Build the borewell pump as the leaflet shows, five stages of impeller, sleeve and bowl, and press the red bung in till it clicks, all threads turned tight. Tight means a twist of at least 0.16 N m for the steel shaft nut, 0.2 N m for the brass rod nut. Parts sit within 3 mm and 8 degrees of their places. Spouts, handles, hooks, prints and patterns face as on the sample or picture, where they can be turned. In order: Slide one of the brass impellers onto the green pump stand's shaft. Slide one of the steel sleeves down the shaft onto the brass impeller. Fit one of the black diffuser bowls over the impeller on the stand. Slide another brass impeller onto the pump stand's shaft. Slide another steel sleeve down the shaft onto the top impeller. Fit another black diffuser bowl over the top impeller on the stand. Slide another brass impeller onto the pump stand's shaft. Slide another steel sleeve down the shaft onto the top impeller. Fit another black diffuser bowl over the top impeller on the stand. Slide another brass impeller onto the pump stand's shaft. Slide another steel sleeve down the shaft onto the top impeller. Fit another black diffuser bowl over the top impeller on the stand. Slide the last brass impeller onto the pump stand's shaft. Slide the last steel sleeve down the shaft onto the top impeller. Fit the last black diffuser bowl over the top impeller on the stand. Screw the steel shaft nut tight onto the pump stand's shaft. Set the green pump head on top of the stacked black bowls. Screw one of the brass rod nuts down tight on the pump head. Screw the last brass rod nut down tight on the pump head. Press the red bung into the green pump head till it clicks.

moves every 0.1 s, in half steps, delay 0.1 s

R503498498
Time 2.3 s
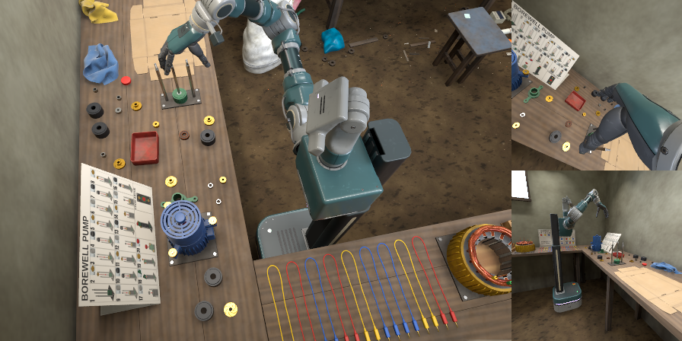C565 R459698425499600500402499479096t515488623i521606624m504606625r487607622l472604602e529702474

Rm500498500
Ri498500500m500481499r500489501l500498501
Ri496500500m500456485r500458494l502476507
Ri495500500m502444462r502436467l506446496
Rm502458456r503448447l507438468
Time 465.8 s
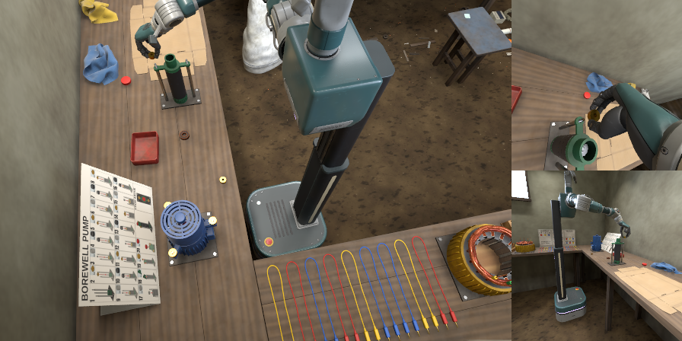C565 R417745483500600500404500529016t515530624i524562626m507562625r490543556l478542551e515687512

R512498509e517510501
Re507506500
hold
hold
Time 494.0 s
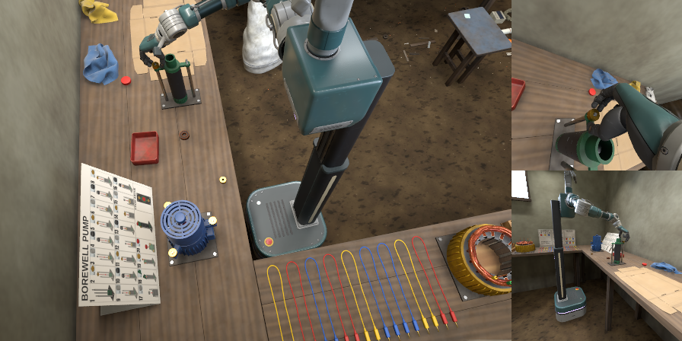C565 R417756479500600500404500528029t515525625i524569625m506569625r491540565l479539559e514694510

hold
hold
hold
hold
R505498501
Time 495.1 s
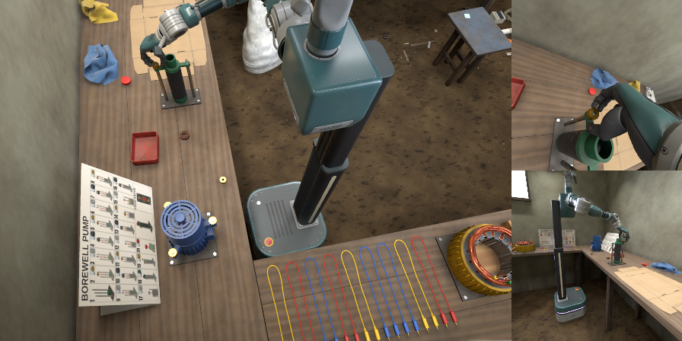C565 R417756480500600500404501528029t515525625i524569626m506569625r491540566l478539560e514693510

Rt500506500m500495500
Rt500505500m500495500
Rt500505500m501500500
Rt500501500i500499500m500499500
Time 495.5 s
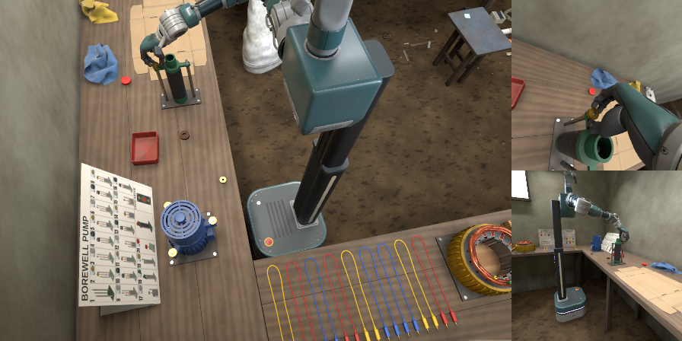C565 R417756480500600500404500528020t515532625i524569626m506564626r491540566l478539560e514693510

R503500498t501511496i500494499m500495498r499500499l500500499
Rt502522491i499488497m499488495r500500497l501500497
hold
Rt502520493r500500497l501501497
Rr500500497l501501497
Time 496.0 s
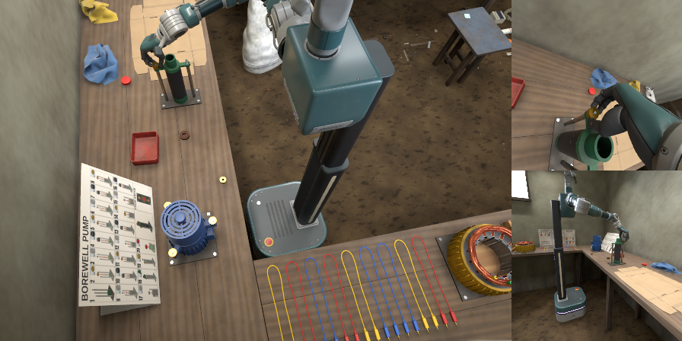C565 R417756480500600500404500528016t515534624i524568625m506562625r490540563l479539557e515693510

hold
Rr500500497l500500498
Rr500500497l500500498
R502498499501508502500
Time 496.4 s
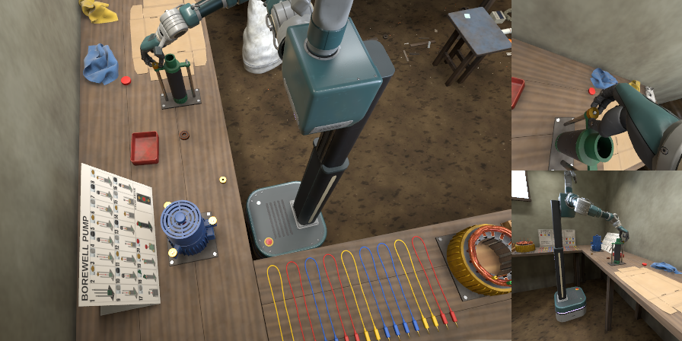C565 R417756480500600500404500528016t515534624i524568625m506562625r491540559l479540554e515693510

R501498497501524502500r500501498l500501498
R501496497500534500500
R500496496500538500500t503523491i498489497m500490496
R500496496500530500500t504525489i498488496m500489495r499501499l500501499
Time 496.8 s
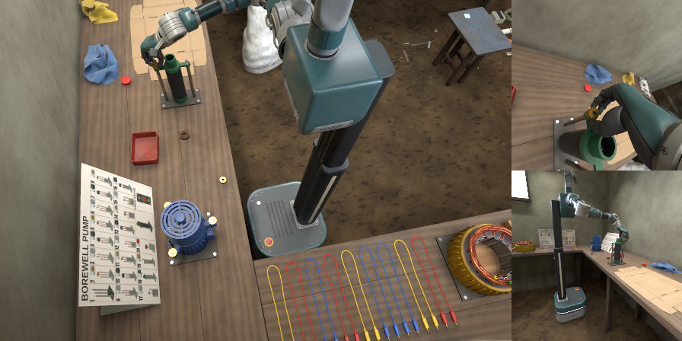C565 R417756480500600500412500547015t514534624i524566625m506562625r491541557l479541552e513699507

R500496496500516500500t505528488i498487496m499488495
R499496498500506500500m499487494r499501499
Rr500501499
Rt507528488
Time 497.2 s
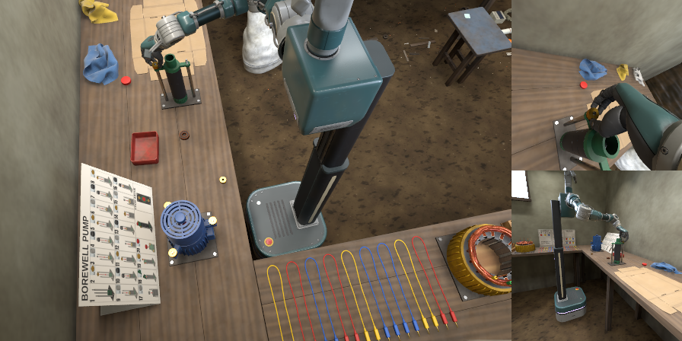C565 R417756480500600500416500554014t513534624i524566625m506561625r490542556l478542551e512702506

R499496498501504502500
R498496497501512502500
R498496497500518500500
R495496496500522500500
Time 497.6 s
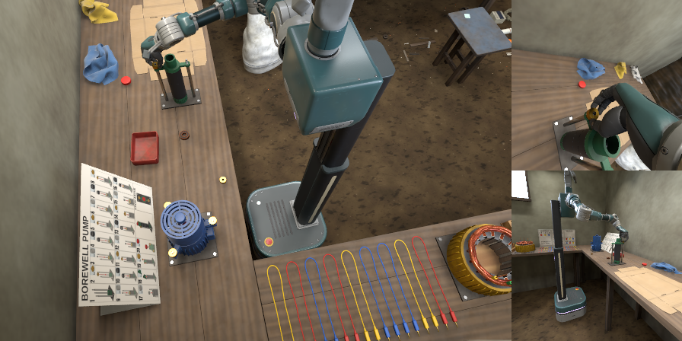C565 R417756480500600500420500560014t513534624i524566625m506561625r490542556l478542551e511704504

R495496496500522500500
R494496494501522502500t508529487
R494496494501516502500
hold
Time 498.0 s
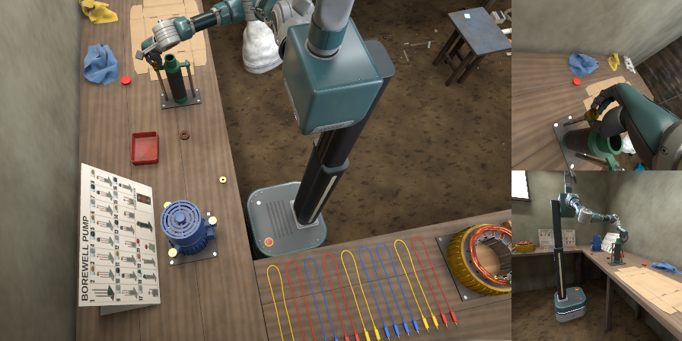C565 R417756479500600500429500571014t512534624i524565625m506561625r490542556l478542551e509709501

Rt510529487
hold
hold
R492496495498508501500
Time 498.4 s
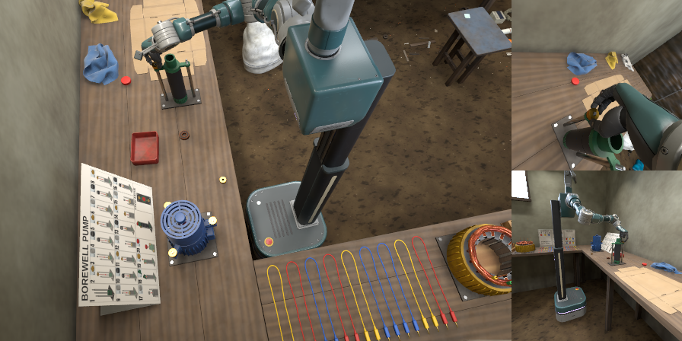C565 R417756479500600500430500571014t513534624i524565625m506561625r490542556l478542551e509709501

R492496495498518501500
R490496495500522500500
R490496495501520502500
R488496496501520502500t511529487i498488496
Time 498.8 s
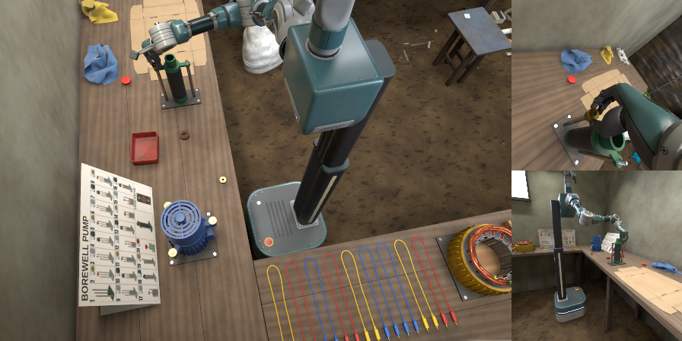C565 R417756479501600500440500580015t512533624i524565625m505561625r490542556l478542551e506712497

R488496496499520503500
hold
hold
R488496496501502502500
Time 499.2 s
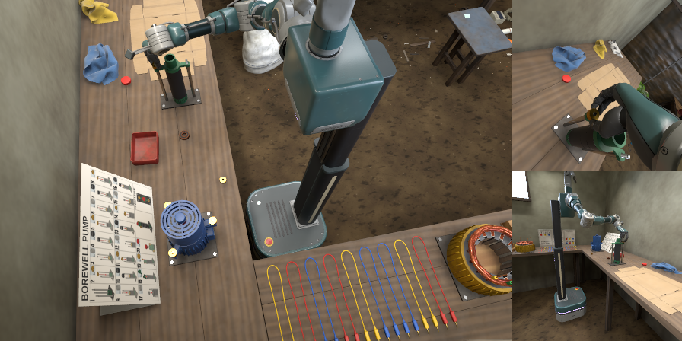C565 R417756479500600500447500585015t512533624i524565625m505561625r490542556l478542551e504714495

hold
hold
R488496496498510501500t513530487i498488496
R486496497499520503500
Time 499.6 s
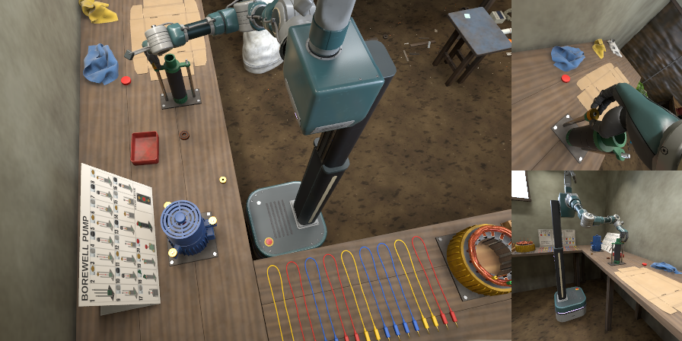C565 R417756479501600500450500587015t512533624i523565625m505561625r490542556l478542551e503715494

R486496497499526503500
R486496497501524502500t505530487
R485496498501516502500
hold
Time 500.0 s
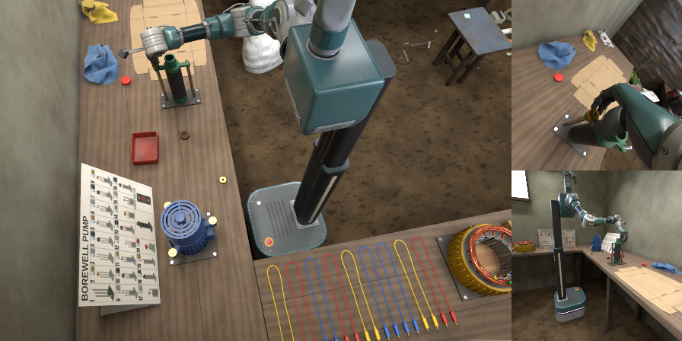C565 R417756479501600500464500593015t510533624i523564624m505561625r490542556l478542551e500718490

Rt509529488i499490497
Rt512529488m500487494
R489496497499500503500e496494505
R489496497499508503500
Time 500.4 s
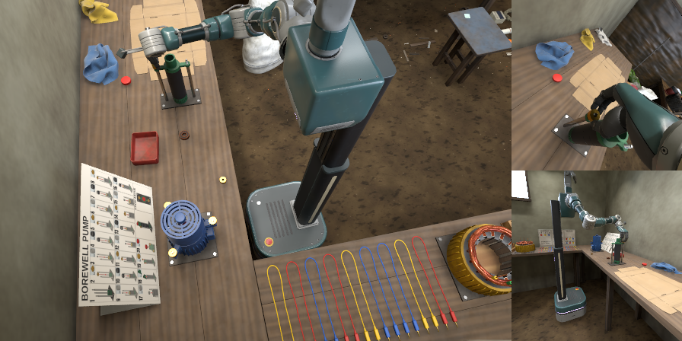C565 R416756479501600500465500594014t508533624i523563624m505562625r490542556l478542551e500717490

R488496500499518503500t513530488
R488496500501524502500
R487496501501524502500
Rt514530487
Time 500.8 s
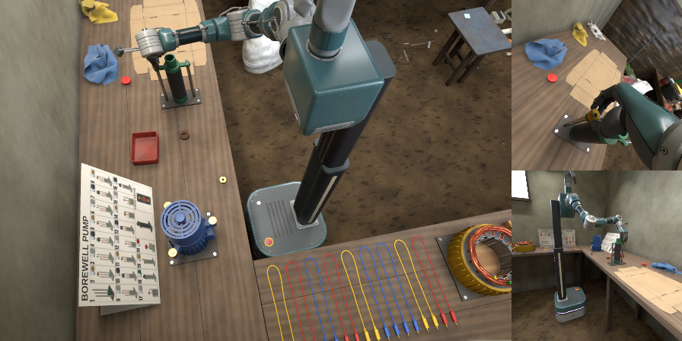C565 R416756479501600500479500598014t508533624i523563624m505562625r490542556l478542551e497719487

R488496500499506503500
Rt509530488
hold
Rt507523492i499493498m500491496
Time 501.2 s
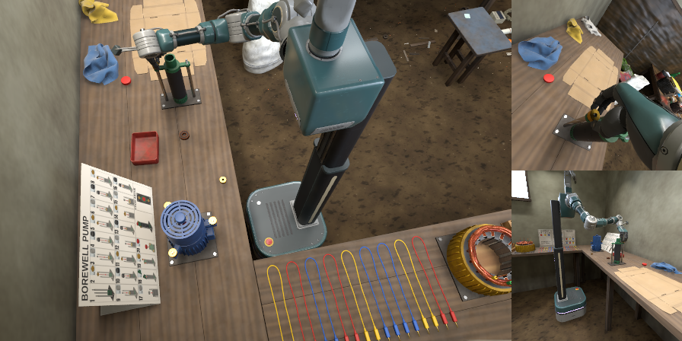C565 R416756479501600500482500598014t507533624i523563624m505562625r490542556l478542551e497719486

R497496502t504508498i500498499m500497499
R504496502t502499500i500501500m500501500
R504496502t502499500i500502500
R504496502500492500500t502499500i500503500m500502500
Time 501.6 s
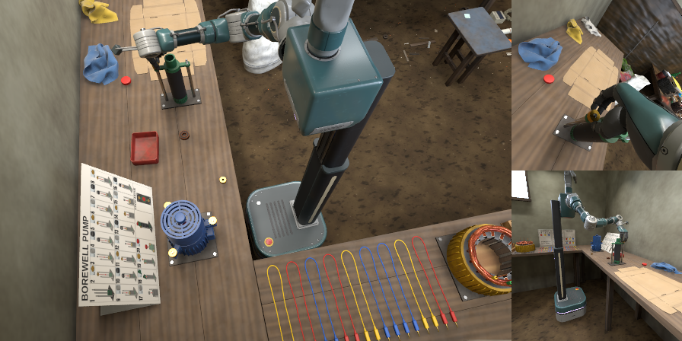C565 R416756479500600500482500598018t507530624i523563624m505563625r490542556l478542551e498719487

R504498500500460500500t502499500i500503500m500503500
R506498499500422500500t503495500i500506501m500505500r500499501l500499501e553452569
R509498499500402500500t506494500m501504500r500497503l501498503
R506498499498396501500t507495500i500503501m501503500r500498506l500498505
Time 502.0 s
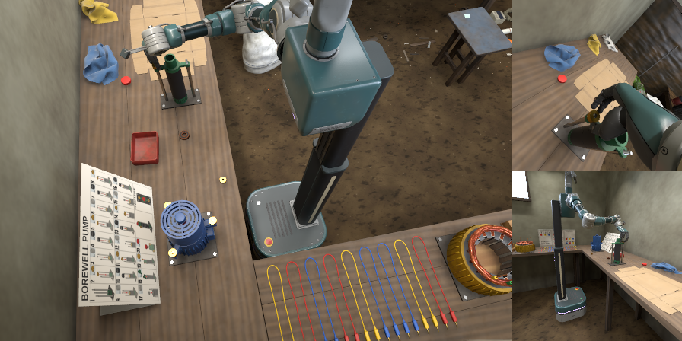C565 R417756480500600500441500580028t510525624i523569625m505567625r490541557l478540552e506711498

R504498495498396501500t505499500i500499500l500500504
R503498493498404501500i500499500r500500503l500500503
R503496493498438501500r500500502
R502496496499474503500r500500502l500500502
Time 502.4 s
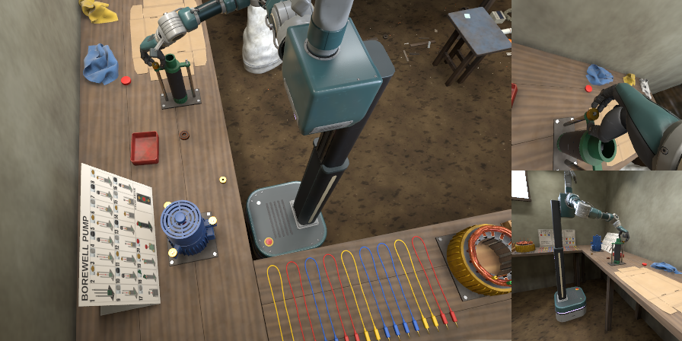C565 R417756480500600500405500531030t515524624i523569625m506568625r490540562l478540557e514695509

Rr500500502
R502500499500500500500r500500502l500500502
Rr500500502
Rl501500501
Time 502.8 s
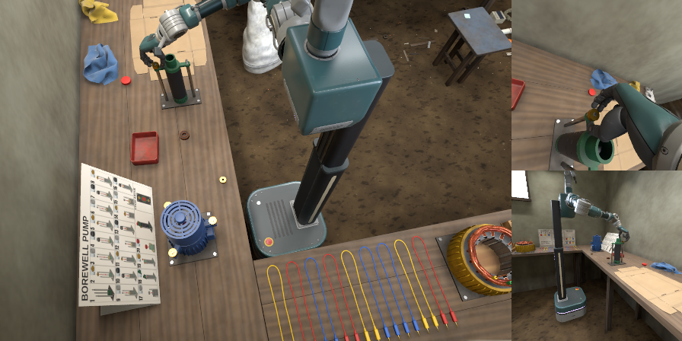C565 R417756479500600500404500528029t515524624i523569625m506568625r490540565l478540559e514694510

Rt500502500i500498500m500498500l501499501
R503498498t500504500i500496500m500496500
Ri500496500
Rt500504500i500498500m500496500
Rt500503500i500501500m500496500
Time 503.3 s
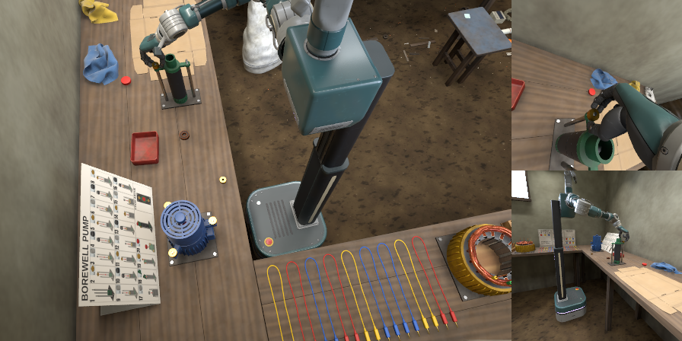C565 R417756479500600500404500528023t515528624i524567625m506565625r490540566l479539560e515694510

Rt500503500m500499500
Rt500503500m500501500
Rt500503500
Rt500499500i500499500m500499500
Rt500507498i500495499m500494498r500500499l500500499
Rt501512496i499492498m500492497r500500497l501500497
hold
Rt501514495i499493498m500493497r500500497
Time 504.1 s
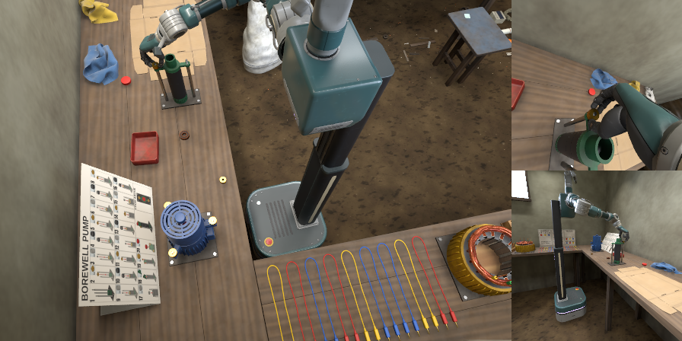C565 R417756480500600500404500528018t515532624i524566625m506563625r490540564l479539558e515694510

Rt502517495i499492498m500492497r500500497l501500497
Rt502518494i499491498m500491497
Rt502519493i499490497m500490496r500500497
R502498496500502500500t502520493i498489497r500500497l500500498
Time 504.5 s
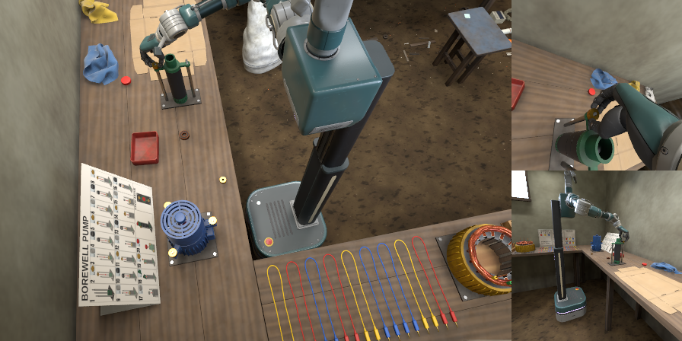C565 R417756480500600500404500528017t515533624i524566625m506563625r491540560l480539555e515694510

R502498496500514500500m499489496l500500498
R502498496500530500500t502521493r500501498l500501498
R501498497500538500500t503522491i499488496m499488495
R501498497500536500500t504524491i499487496r499501499l500501499e484532481
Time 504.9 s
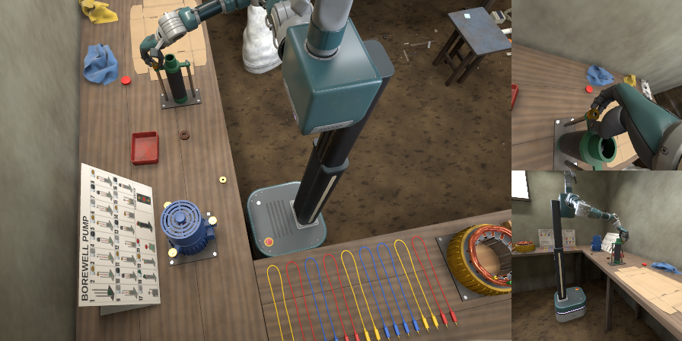C565 R417756479500600500410500545016t514533624i524565625m506563625r491540558l479540552e513700507

R501498497500524500500t505527489i498486496m500487494r499501499l500501499
hold
Ri497488496r500501499l500501499
Rt507527489r500502499
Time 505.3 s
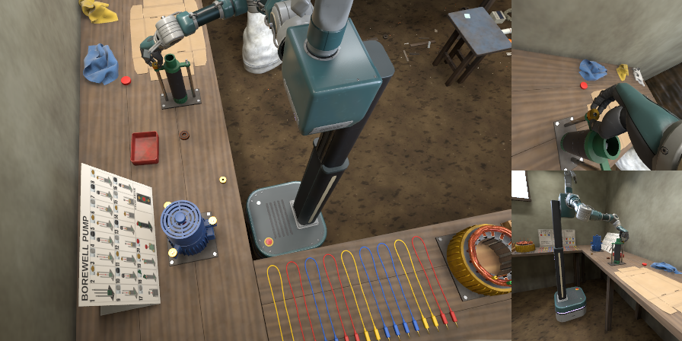C565 R417756479500600500416500554016t512533624i524564625m506563625r490541557l479541551e512702506

R502498499500502500500
R501498497500512500500
R501498497502524499500
R499498498502530499500
